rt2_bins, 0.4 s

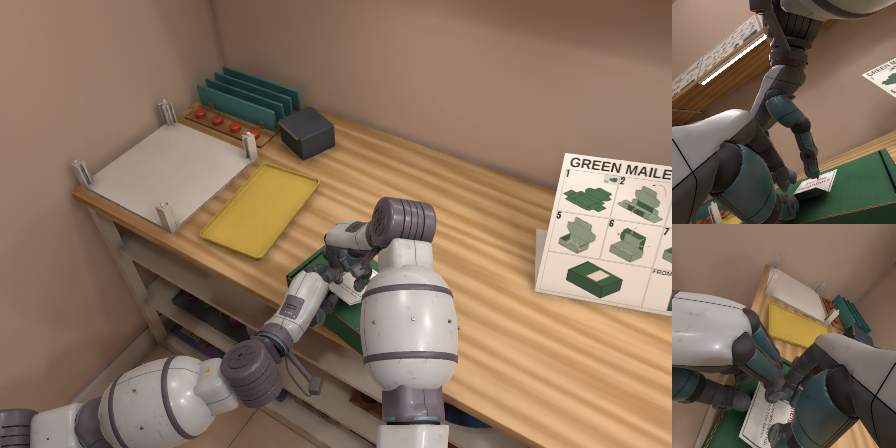R 707 44 913, 0 -1 -100, 22 98 -1, 31, tips 21 32 153, 30 84 154, 6 84 154. L 661 51 911, 75 10 -66, -63 -20 -75, 8, tips 21 -38 153, 24 -78 155, 9 -54 93. Base. Camera 171 -375 1770, 53 44 -72, 61 -79 -4

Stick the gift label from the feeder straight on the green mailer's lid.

0 114 130 120 128 128 128 179 128 127 128 128 129 128 128 130 128 128 128 128 128 128 128 239 128 128 128 128 128 128 128 128 128 128 128 128
